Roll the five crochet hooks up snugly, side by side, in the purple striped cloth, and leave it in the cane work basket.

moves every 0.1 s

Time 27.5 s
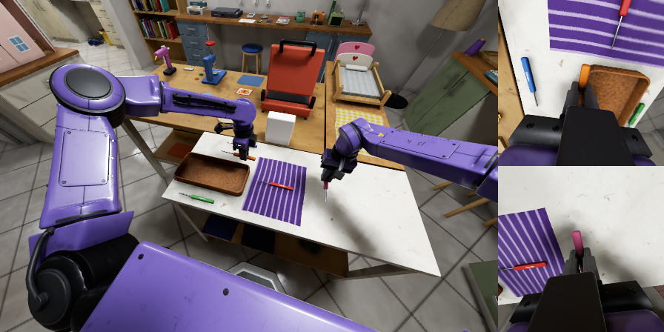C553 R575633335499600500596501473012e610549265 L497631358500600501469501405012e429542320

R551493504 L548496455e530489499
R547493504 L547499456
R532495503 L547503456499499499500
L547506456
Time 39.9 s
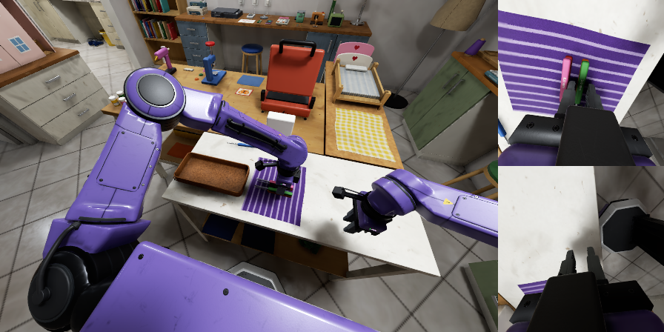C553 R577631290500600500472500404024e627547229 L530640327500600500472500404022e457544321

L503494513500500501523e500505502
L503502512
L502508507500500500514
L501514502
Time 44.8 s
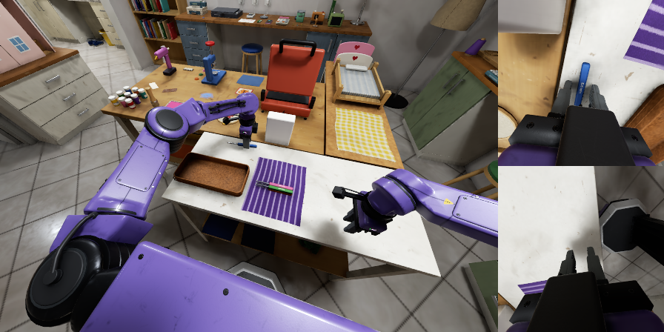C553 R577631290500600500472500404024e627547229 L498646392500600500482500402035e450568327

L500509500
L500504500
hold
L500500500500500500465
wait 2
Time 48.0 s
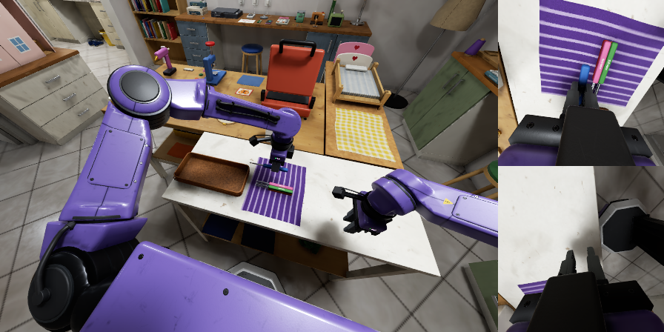C553 R577631290500600500472500404024e627547229 L527630342500600500473500404012e452543321

L518525466e520506499
L509524482e513509501
L504519493e507508502
L501514499e503507502
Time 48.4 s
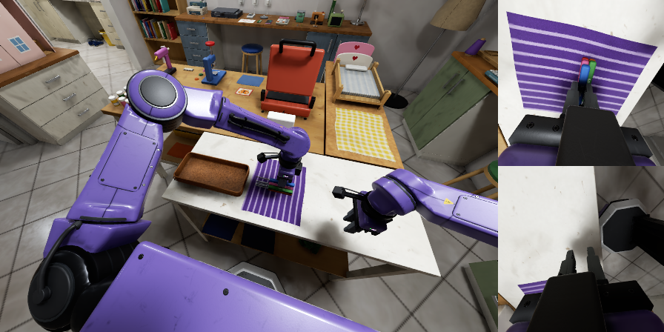C553 R577631290500600500472500404024e627547229 L532638332500600500473500404012e458545321

L500511500
L500507500
L500504500
hold
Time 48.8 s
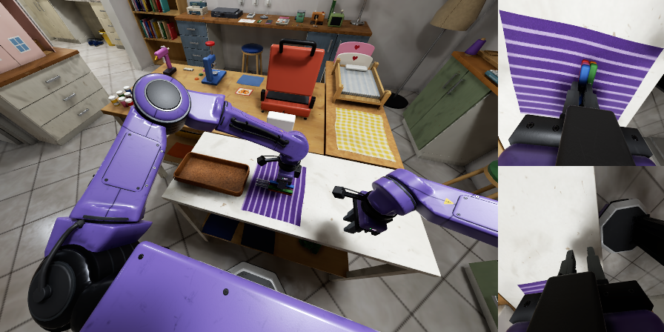C553 R577631290500600500472500404024e627547229 L532641333500600500473500404012e459547321

L499501500501501500510
L500500500500501500506
L500500500500500500500
hold
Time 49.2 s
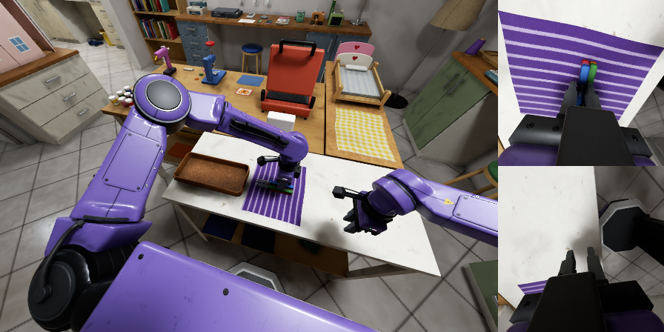C553 R577631290500600500472500404024e627547229 L532641333500600500472500404018e459547321

hold
L500496500
L500490500
L500484500
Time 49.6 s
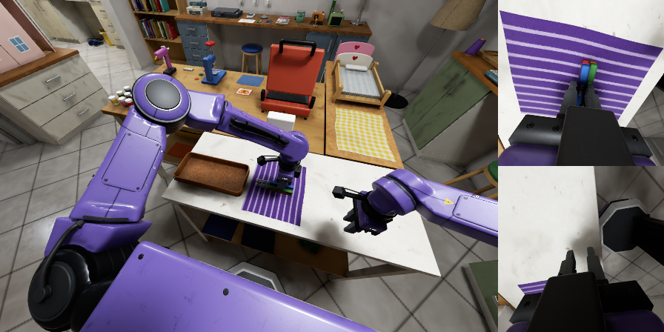C553 R577631290500600500472500404024e627547229 L532640332500600500472500404018e458546321

R497500501 L497478499
R481501506 L486469492
R461501511 L472463484500500500503e467474493
R446503515 L456474474e455475492
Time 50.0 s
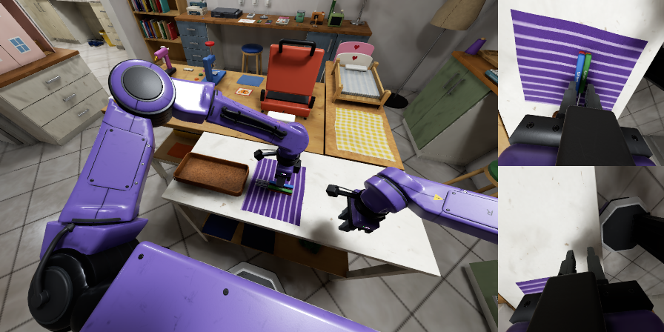C553 R571631292500600500472500404024e624545236 L527630330500600500473500404021e452539319

R441505516 L445492468500500500503e450481492
R442510516 L440512465e452490493
R445515515 L444524465e458497495
R455523513 L453534470e471505499
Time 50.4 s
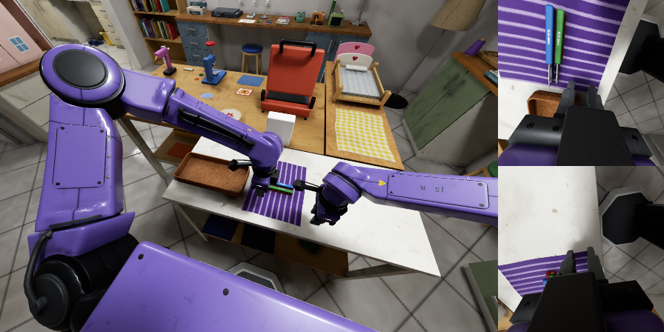C553 R551634298501600499472499404024e614543256 L508631319501600501473501404024e435534317

R466526510 L465538477e485509503
R481520506 L480528487
R492510502 L492514494
hold
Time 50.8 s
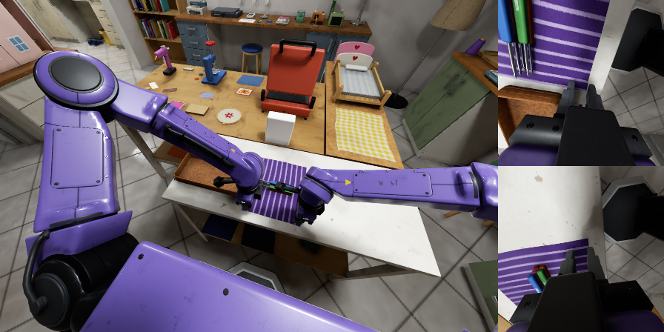C553 R542641300500600499472499404024e607546266 L499642313500600500473500404024e431537317

hold
hold
R499509499 L499508501
R499517498 L499516501
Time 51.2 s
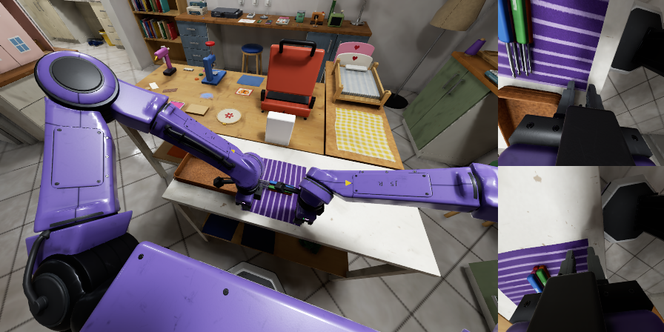C553 R542642300500600500472500404024e607546266 L499642313500600500473500404024e432537318

R499521498 L499520500
R500517499 L499517500
R500511500 L499511500
R500507500 L499507500
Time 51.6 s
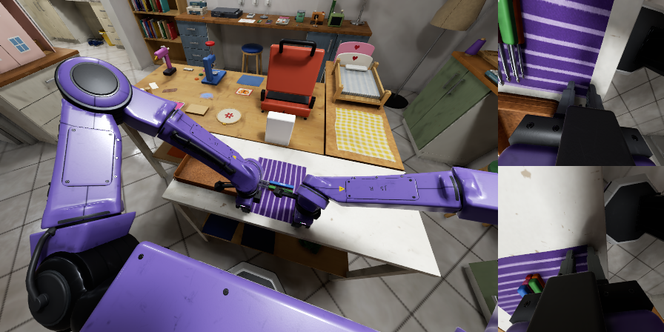C553 R542648299500600500472500404024e606550268 L498648313500600500473500404024e434540319

hold
L500504500
R501503502 L501504502
R501503504500500500494 L501504504500500500494
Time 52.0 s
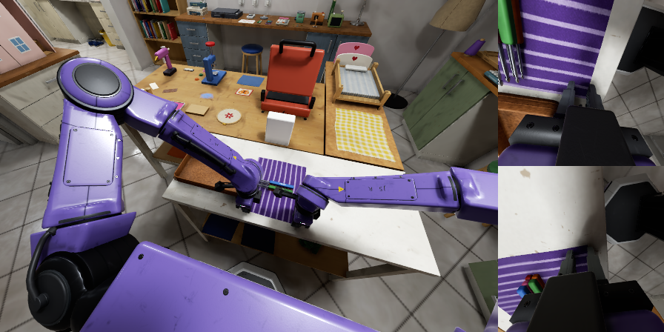C553 R542649300500600500472500404024e606550269 L499649313500600500472500404024e434540320

R502503506 L502504505
R502503507500500500494 L502504507500500500490
R502503507 L502504507
R502503506500500500496 L501504507500500500495
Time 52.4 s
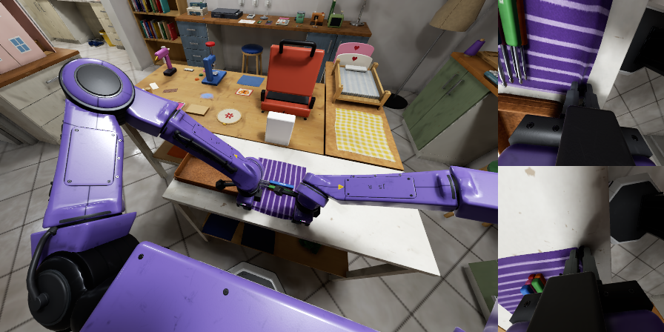C553 R542649302500600500472500404012e606550269 L499648315500600500472500404013e435540320

Le498505502
R501503502500500500495 L500504504500500500495
hold
hold
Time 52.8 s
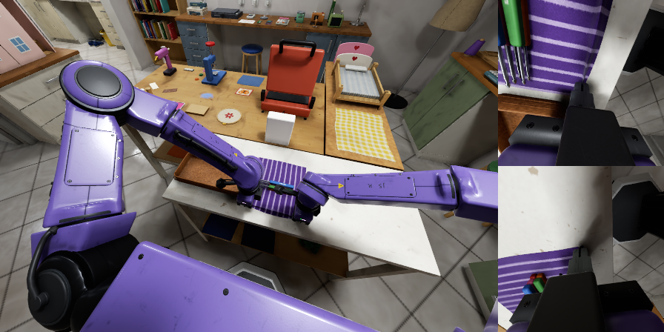C553 R542648303500600501472500404002e606550269 L499648316500600500472500404002e434541321

hold
R501500503 L500500503
R502496504 L501496505
R503491508 L502491508
R503486511 L503486510
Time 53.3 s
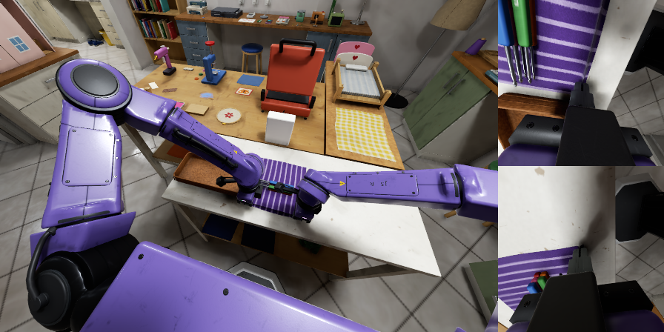C553 R543647304500600500472500404002e606549268 L500646317500600500472500404002e433540319

R505482517 L505482515
R506479521 L506480520
R507477525 L507478524
R507476525499500500500 L507478524499500500500e495499499
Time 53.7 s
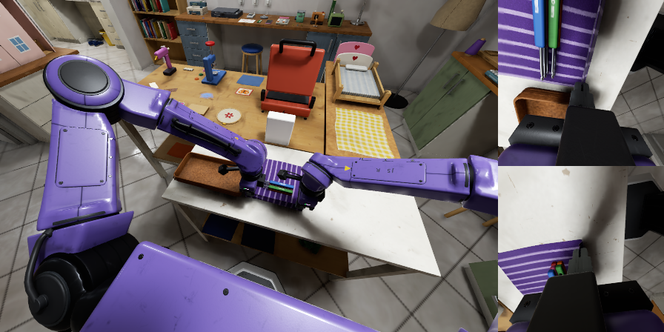C553 R545639311500600500472500404002e606547267 L502639324500600500472500404002e432539318

R507476524495500501500 L507477524496500501500e498502501
R507476523491500503500 L506478522491500503500e503505504
R507480523487500504500 L506481522488500504500e508507505
R507484523486500504500 L506485521486500504500
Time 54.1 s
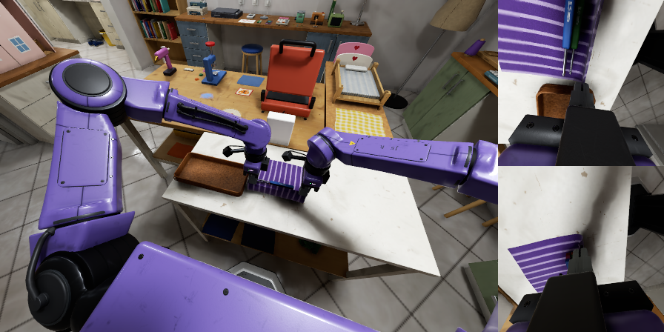C553 R548631320496599489472488405002e604546269 L504632333497599489473489405002e432540319

R507491523486500503500 L507490521486500504500
R506496523487500503500 L506495522487500504500
R506504522487500504500 L506502522487500504500
R506509522487500504500 L506508522487500504500
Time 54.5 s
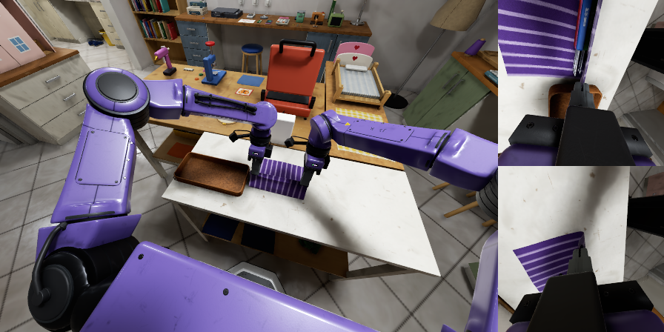C553 R550630328492596472473471408002e598549275 L506630340492596472474471408002e439545322

R506515519487500504500 L506513519487500504500
R505517516487500504500 L505516516487500504500
R504517511487500504500 L503517510487500503500
R502516507488500503500 L502515506488500503500
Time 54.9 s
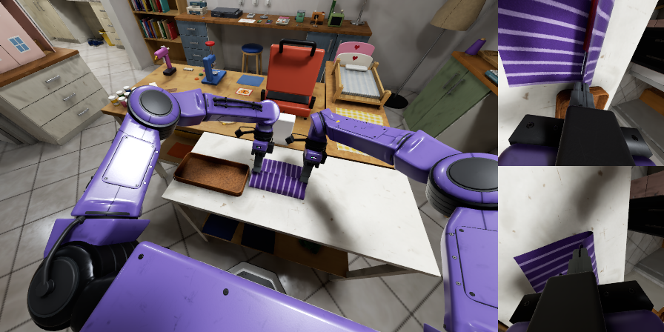C553 R552636334487589456475454415002e588558283 L508636345488589457475455414002e449554325

R501511503492500502500 L500510503492500502500
R500506501496500501512 L500505501496500501512
hold
L500500500
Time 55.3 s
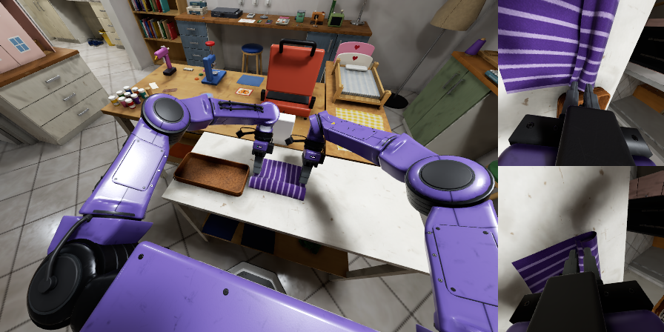C553 R552638334486586452476450417014e584563285 L508637346486587452476450417014e453559326

hold
R500500501 L500500501
R501497503502500499500 L501497502502500500500
R501493505504500499500 L502493504504500499500
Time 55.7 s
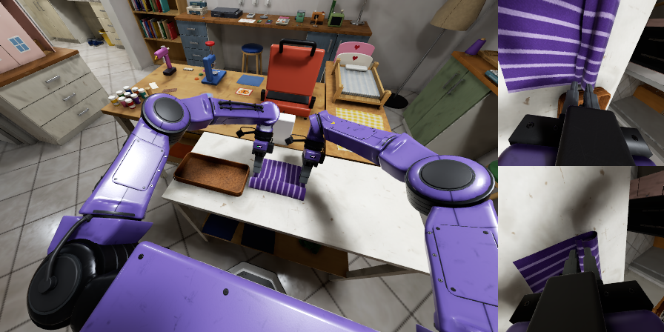C553 R552638335486587453476451417014e584563285 L508637347486587453476451416014e453559326

R503489510508500498500 L503490510508500498500
R505489516513500497504 L504489517513500497504
R507493524516500495500 L507493525516500495500e493491499
R509499530519500494504 L509498532519500494507e494493499
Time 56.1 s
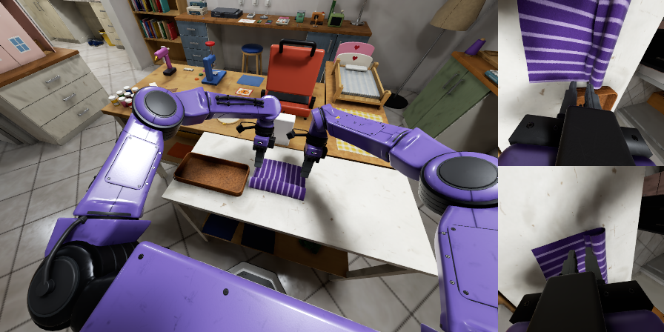C553 R554634341490594467474465410022e586559284 L510634353490594467474466410023e452555325

R510506534520500494500 L510506536520500494500e497498500
R510512535521500494500 L511512537521500494500e499500500
R510517533521500494500 L510517534521500494500
R508518528519500494500 L509518529519500494500
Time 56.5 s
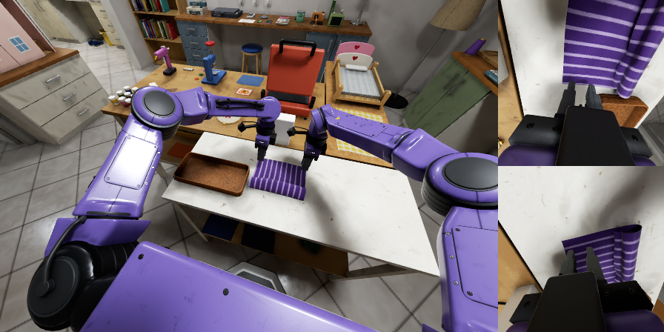C553 R557639353498600491472491404022e587559283 L514638366497600491472491404022e451554325

R505513518513500496500 L505512518513500496500
R502506508507500498503 L502506508507500498500
hold
hold
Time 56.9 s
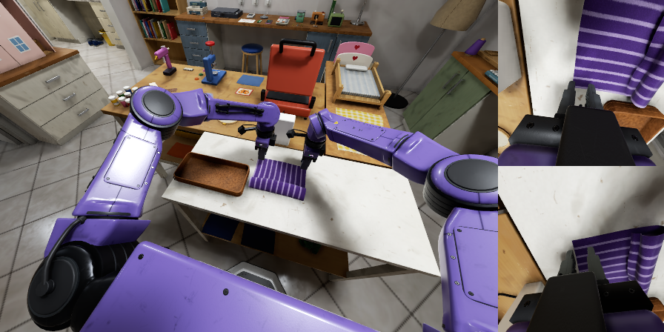C553 R558641357500600500472500404025e589559283 L515641369500600500472500404022e451554325

hold
hold
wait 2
R499509500 L501509501
R499518500 L502518502
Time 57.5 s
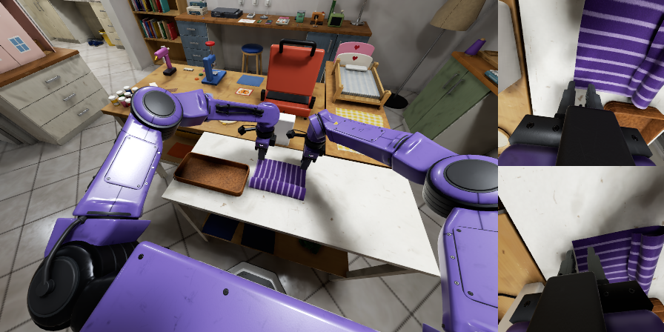C553 R558642357500600500472500404025e589560283 L515642370500600500472500404022e451555325

R499522500 L501523502
R501518500 L501518501
R500511500 L500512500
R500507499 L500507499
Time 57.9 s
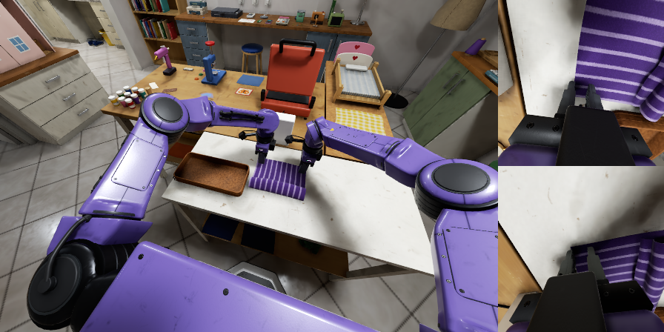C553 R558648356500600500472500404025e588564284 L515648370500600500472500404022e453558326

hold
R500503499500500500497
R500503498500500500496 L499503498
R499503496500500500496 L499503496500500500496
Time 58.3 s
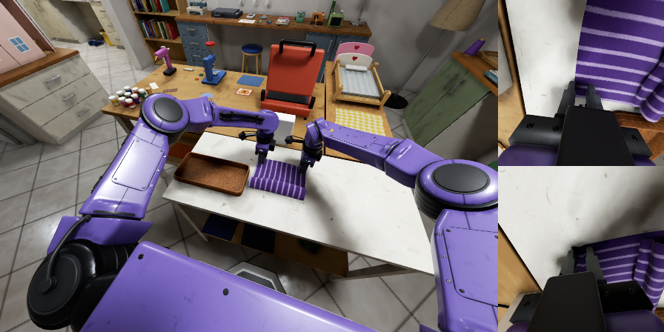C553 R558649356500600500472500404018e588564284 L515648370500600500472500404021e453559326

R499503495 L498503495
R499503495499500500494 L498503495500500500494
R499503495 L498503494
R499503495 L498503495
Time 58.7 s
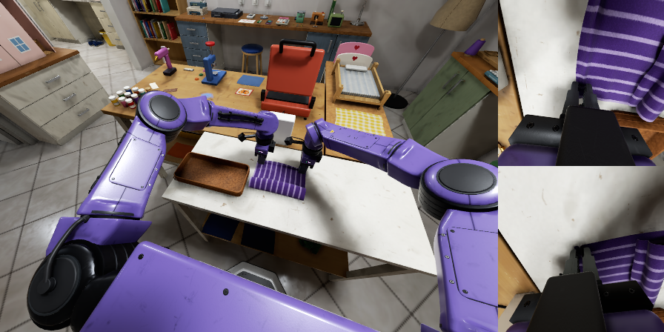C553 R558648355500600500472500404012e589563284 L515648368500600501472501404012e452557326

R499503496
hold
hold
R500503499500500501496 L500503500499500500496
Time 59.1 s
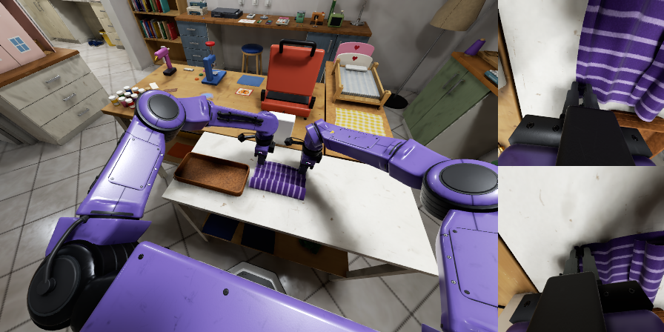C553 R557648354500600500472500404012e590563283 L515648367500600501472501404012e451557326

hold
L500503500499500500497
R500503500
L499503500500500500506
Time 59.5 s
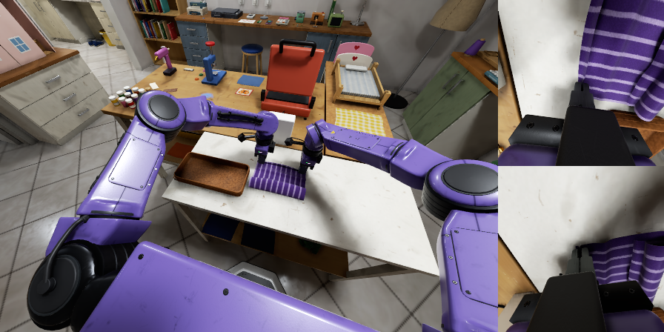C553 R557648354500600500472500404006e590563283 L515648367500600500472500404005e451557326

hold
hold
hold
R500503500499500500495 L500503500500500500495
hold
